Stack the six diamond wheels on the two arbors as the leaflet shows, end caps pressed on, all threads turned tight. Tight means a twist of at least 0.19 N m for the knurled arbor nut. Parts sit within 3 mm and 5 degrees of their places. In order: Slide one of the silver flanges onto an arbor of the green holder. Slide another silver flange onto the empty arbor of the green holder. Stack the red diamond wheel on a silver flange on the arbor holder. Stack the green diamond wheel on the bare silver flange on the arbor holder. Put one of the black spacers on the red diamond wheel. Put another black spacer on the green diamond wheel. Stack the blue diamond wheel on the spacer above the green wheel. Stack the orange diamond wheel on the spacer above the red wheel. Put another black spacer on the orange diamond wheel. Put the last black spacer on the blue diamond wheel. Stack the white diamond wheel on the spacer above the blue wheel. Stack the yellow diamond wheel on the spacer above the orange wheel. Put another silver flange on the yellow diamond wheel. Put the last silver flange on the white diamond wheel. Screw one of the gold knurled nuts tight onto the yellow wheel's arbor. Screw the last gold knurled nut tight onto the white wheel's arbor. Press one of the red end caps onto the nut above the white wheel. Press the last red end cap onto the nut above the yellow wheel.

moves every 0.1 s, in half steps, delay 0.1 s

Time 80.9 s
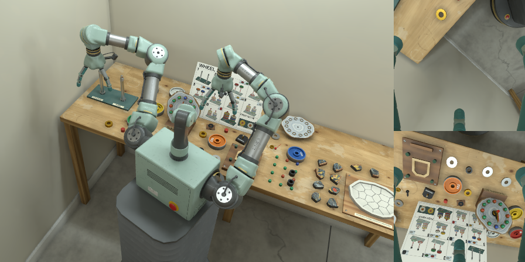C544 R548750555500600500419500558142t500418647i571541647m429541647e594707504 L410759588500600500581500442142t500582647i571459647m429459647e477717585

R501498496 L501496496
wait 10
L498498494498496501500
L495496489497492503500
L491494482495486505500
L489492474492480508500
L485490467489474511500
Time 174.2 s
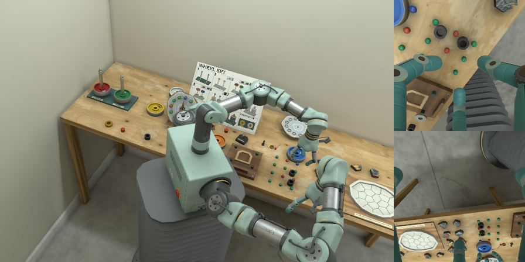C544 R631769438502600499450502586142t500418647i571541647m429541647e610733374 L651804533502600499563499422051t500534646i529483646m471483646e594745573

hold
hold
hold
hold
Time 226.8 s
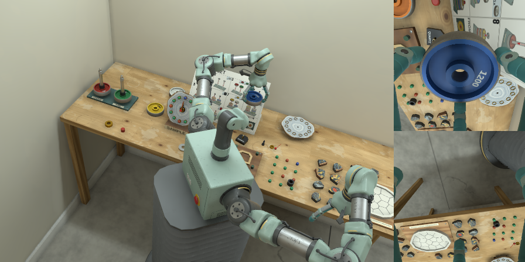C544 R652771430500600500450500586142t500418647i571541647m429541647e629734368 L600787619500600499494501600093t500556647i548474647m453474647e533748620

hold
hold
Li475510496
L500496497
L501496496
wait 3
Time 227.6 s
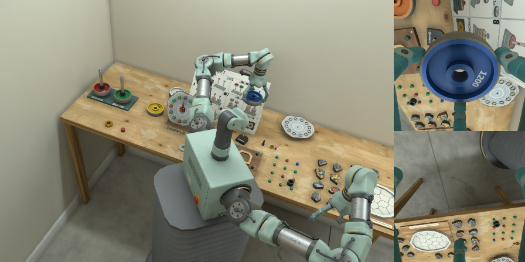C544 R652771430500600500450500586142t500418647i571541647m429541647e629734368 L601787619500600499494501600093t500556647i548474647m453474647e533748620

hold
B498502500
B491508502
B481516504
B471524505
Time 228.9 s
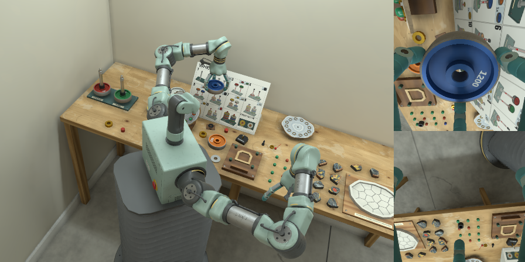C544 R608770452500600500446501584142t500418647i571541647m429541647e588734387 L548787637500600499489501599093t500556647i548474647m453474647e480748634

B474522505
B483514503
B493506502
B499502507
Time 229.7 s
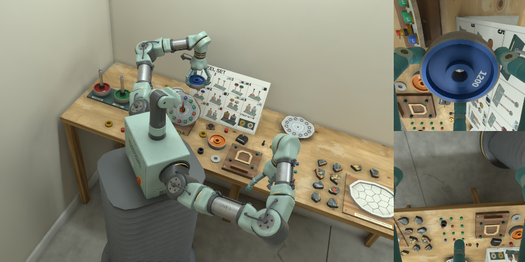C544 R597772463500600500440500580142t500418647i571541647m429541647e580734399 L524787645500600500482500598093t500556647i548474647m453474647e455748638

B496505565
B497505571
B497505575
B497505576
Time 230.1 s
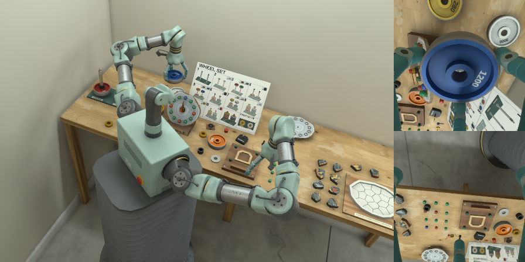C544 R597770487501600500426500568142t500418647i571541647m429541647e594734420 L491787651501600500464501593093t500556647i548474647m453474647e427748632

B496505574
B497505569
B497505562
B497504552
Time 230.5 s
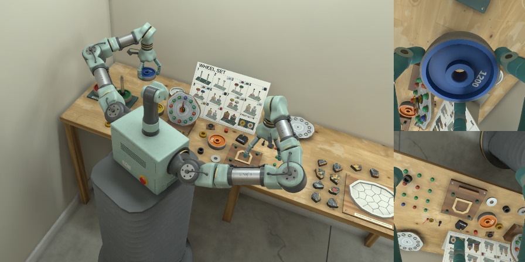C544 R594771514500600500413500550142t500418647i571541647m429541647e605734448 L455787652500600500445501583093t500556647i548474647m453474647e396748618

B498503541
B499502528
B500501514
Lm525509496
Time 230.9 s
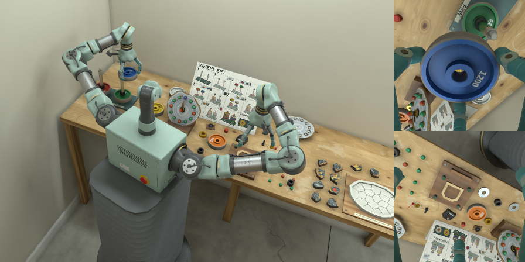C544 R589771530501600500408501538142t500418647i571541647m429541647e609734465 L434787648501600500435501576093t500556647i548474647m453474647e380748607

hold
hold
hold
hold
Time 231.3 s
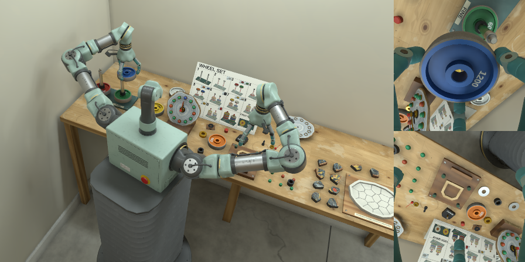C544 R590771530500600500407500538142t500418647i571541647m429541647e609734466 L434787648500600500434501575093t500555647i548474647m454473647e379748607

hold
hold
hold
L492502510
L480510522
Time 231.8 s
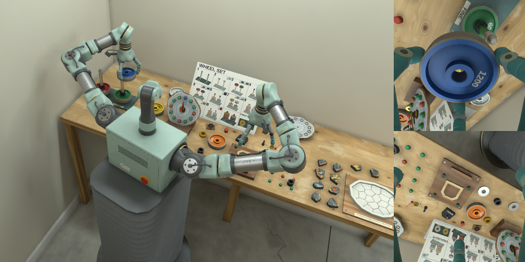C544 R589771530500600500407500538142t500418647i571541647m429541647e609734466 L433787648501600500434501575093t500555647i548473647m454473647e379748607

L471518537
L464522544i474509496
L463524548
L465524546
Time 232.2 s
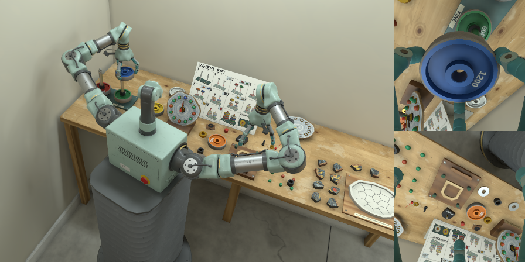C544 R589771530500600500407500538142t500418647i571541647m429541647e609734466 L430790653501600499434501575093t500555647i548473647m454473647e379749607

L472526534
L482528522
L492530510
L496530503
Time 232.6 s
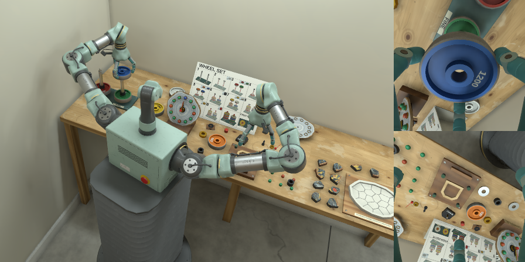C544 R589771530500600500407500538142t500418647i571541647m429541647e609734466 L425795660501600499434501575093t500555647i548473647m453473647e379751608

L500526498
L499520496
L501510496
hold
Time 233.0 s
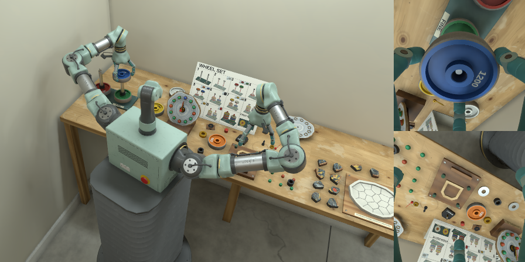C544 R589771530500600500407500538142t500418647i571541647m429541647e609734466 L424800660500600500434501575093t500555647i548473647m454473647e379753608

hold
hold
L500512498
L500528498
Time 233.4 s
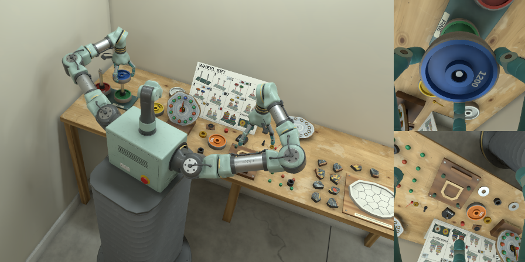C544 R589771530500600500407500538142t500418647i571541647m429541647e609734466 L424801660500600500434501575093t500555647i548473647m454473647e378754608

L499548496
L501560496
L501568496
L500570498
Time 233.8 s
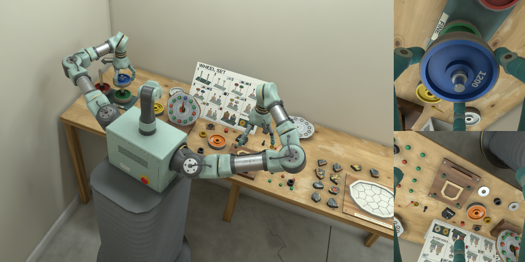C544 R589771530500600500407500538142t500418647i571541647m429541647e609734466 L424809660500600500434500575093t500555647i548473647m454473647e378757608

L500566498
L500560498
L501546496
L501532496t500490500i480508498m519508498
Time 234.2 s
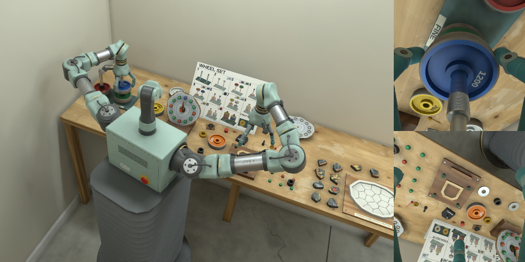C544 R589771530500600500407500538142t500418647i571541647m429541647e609734466 L424821660500600500434501575093t500555647i548473647m454473647e377761608

L502516498t500497500i493502500m507503500
Lt500501500i501500500m499500500
Lt500502500i502499500m498499500
Lt500503500i502498500m497498500
Lt500504500i503498500m497498500
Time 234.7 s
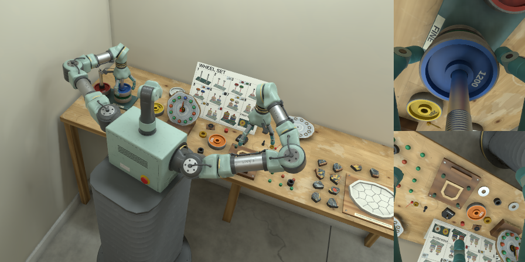C544 R589771530500600500407500538142t500418647i571541647m429541647e609734466 L424824660501600500434501575097t500557647i550472647m452473647e377763608

Lt500506500i505496500m494496500
Lt500504500i504497500
Li502498500
hold
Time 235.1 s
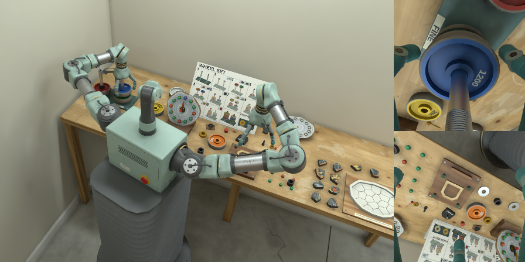C544 R589771530500600500407500538142t500418647i571541647m429541647e609734466 L425824660501600500434501575108t500562647i554469647m447469647e377763608

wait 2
L499478496
L499454496
L500420498
L500394498t500502500i502499500m498499500
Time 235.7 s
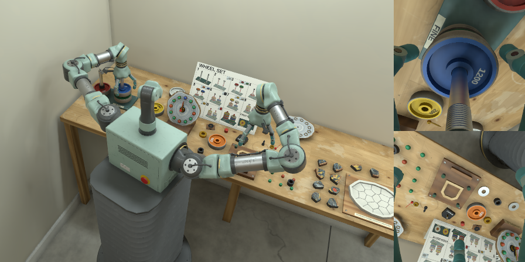C544 R589771530500600500407500538142t500418647i571541647m429541647e609734466 L424822660501600500434501575110t500563647i554469647m445468647e377762608

L500374498
L501366496e520442506
L509370492500504500500e524440507
L521382485500508500500e528440508
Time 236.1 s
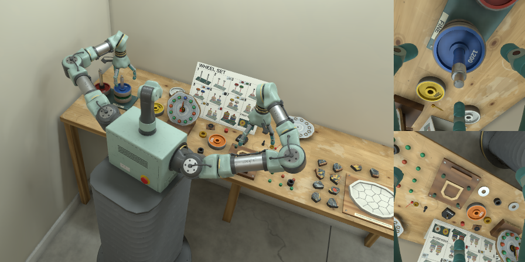C544 R589771530500600500407500538142t500418647i571541647m429541647e609734466 L424804660501600500434500575113t500564647i556468647m444468647e378756608

L549402471500516500500e535448513
L577424458500522500500e542454518
L603448444500526500500e550462522
L618466437500528500500
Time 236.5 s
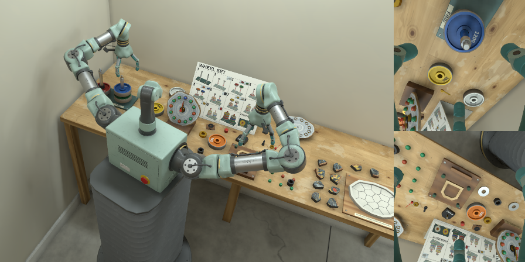C544 R589771530500600500407500538142t500418647i571541647m429541647e609734466 L433786656501600500441501581113t500564647i556468647m444468647e384745610

L623482432500528500500
L625490431500530500500
L625496431500530500500
L624498430498528500500
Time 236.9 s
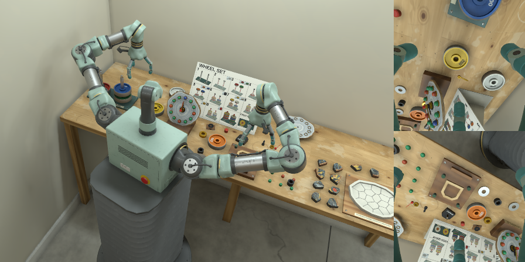C544 R590771530500600500407500538142t500418647i571541647m429541647e609734466 L450783647500600500453500588113t500564647i556468647m444468647e391743613

L625498431500528500500
L627498431500528498500
L627498431500528498500
L625498431500528498500
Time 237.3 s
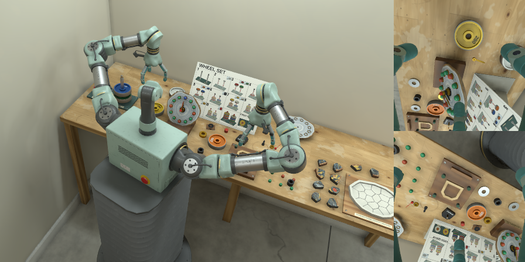C544 R590771530500600500407500538142t500418647i571541647m429541647e609734466 L471783636500600500468500595113t500564647i556468647m444468647e405740618

L624498430500530500500
L623498432500530500500
L625502431500530498500
L623508432500528498500
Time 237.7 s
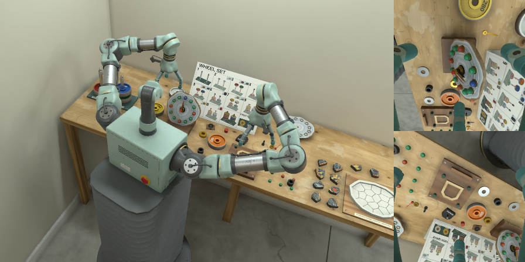C544 R590771530500600500407500538142t500418647i571541647m429541647e609734466 L492783625500600500484500599113t500564647i556468647m444468647e423738622

L623518434500528498500
L619526435500530500500
L617536435500530500500
L613548436500532498500
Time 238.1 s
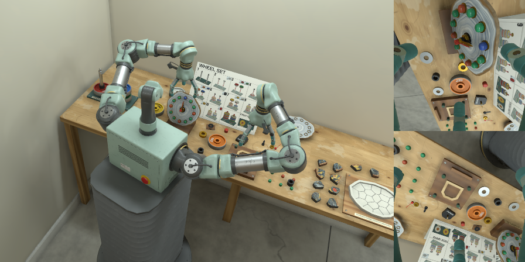C544 R590771530500600500407500538142t500418647i571541647m429541647e609734466 L512785615500600500500500600113t500564647i556468647m444468647e443738622

L610558439500530498500
L604568442500530498500
L601576445500530498500
L597584447500530498500
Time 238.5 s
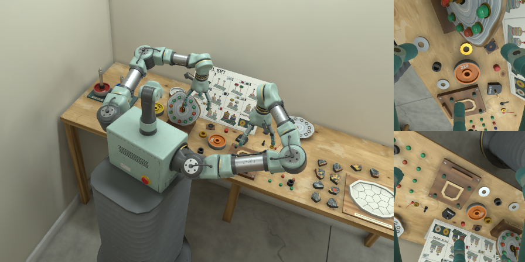C544 R590771530500600500407500538142t500418647i571541647m429541647e609734466 L531794605499600500518500598113t500564647i556468647m444468647e462743618

L592590449500528498500
L588594451500528498500
L582600452502526498500
L577604456502526500500
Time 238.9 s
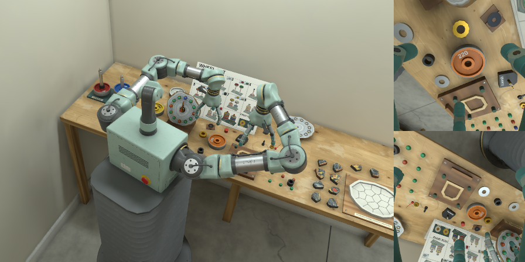C544 R590771530500600500407500538142t500418647i571541647m429541647e609734466 L547809597500600499534501594113t500564647i556468647m444468647e478752613

L564606462502522500500
L549602471500520498500
L531584481500514498500
L516564489
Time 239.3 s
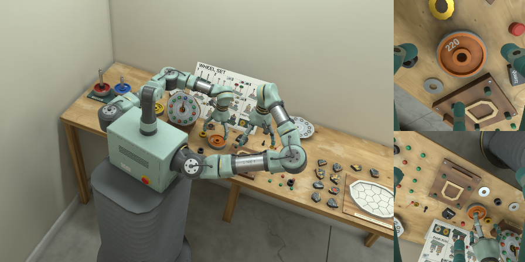C544 R590771530500600500407500538142t500418647i571541647m429541647e609733466 L559826590499600500546500589113t500564647i556468647m444468647e490763606

L507540494502504498500
L501524496
L498510498
hold
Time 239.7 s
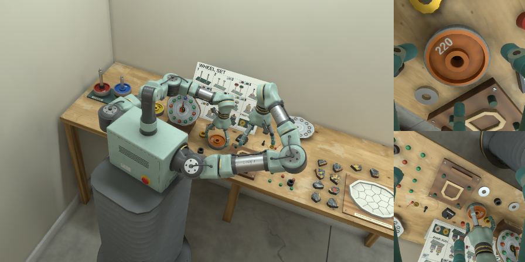C544 R590771530500600500407500538142t500418647i571541647m429541647e609733466 L561835589500600500549500587113t500564647i556468647m444468647e493769604

hold
hold
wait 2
L494498501
hold
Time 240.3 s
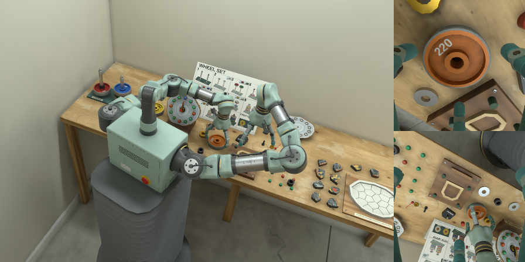C544 R590771530500600500407500538142t500418647i571541647m429541647e609733466 L561836589500600500549500587113t500564647i556468647m444468647e493769604

L494498501
hold
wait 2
L491506498e500516500
L487514498498500500500
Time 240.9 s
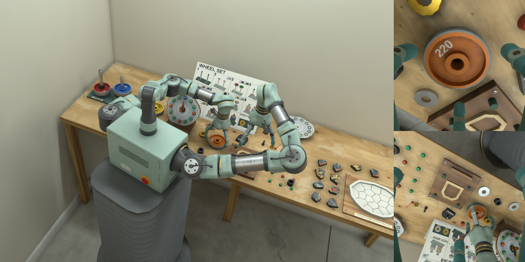C544 R590771530500600500407500538142t500418647i571541647m429541647e609733466 L561836589500600500549500587113t500564647i556468647m444468647e492769605

L487524498
L491526498
L496524499
L496522499
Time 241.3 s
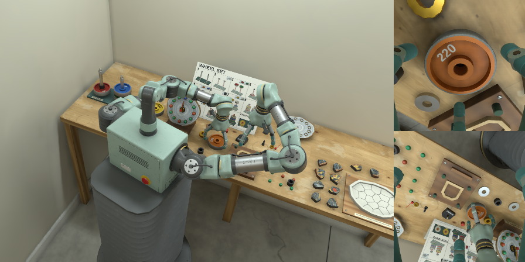C544 R590771530500600500407500538142t500418647i571541647m429541647e609734466 L560839589500600499549501587113t500564647i556468647m444468647e491772606

hold
hold
hold
Lt500495500i497502500m503502500
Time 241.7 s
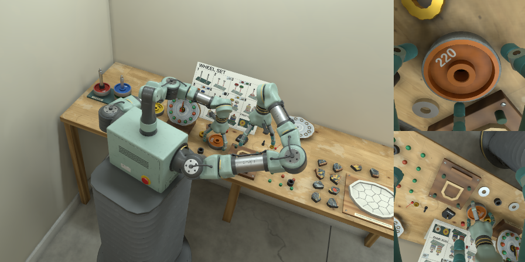C544 R590771530500600500407500538142t500418647i571541647m429541647e609734466 L560842589500600499549501587113t500564647i556468647m444468647e491775605

Lt500487500i490506500m510506500
hold
Li490506500m510506500
L498498498t500507500i500500499m501500500
